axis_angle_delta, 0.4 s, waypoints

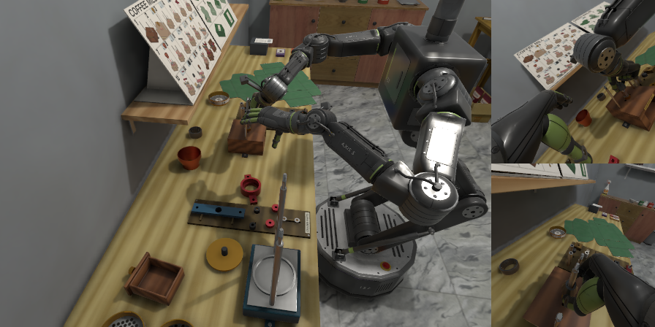R 582 -6 135, 41 2 -91, 4 -100 -1, 18, tips 15 23 124, 15 68 125, 7 45 62, -10 42 56, -22 42 51. L 513 214 219, 44 -24 -87, -77 41 -50, 96, tips 15 12 123, 21 -106 124, 4 -106 125, -13 -107 122, -28 -104 102. Base. Camera 455 977 760, 11 -74 -66, -99 -14 0

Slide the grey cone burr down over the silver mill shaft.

right position: 0.0 0.0 -0.9; rotation: 0.28 -0.55 -0.78 0.4; gripper: 0.3; thumb: 0.1 1.8 -0.4; index: 0.3 -1.8 -0.5; middle: 0.0 -0.1 0.1; ring: 0.0 0.0 0.0; little: 0.1 -0.1 0.1
left position: 0.0 0.0 0.0
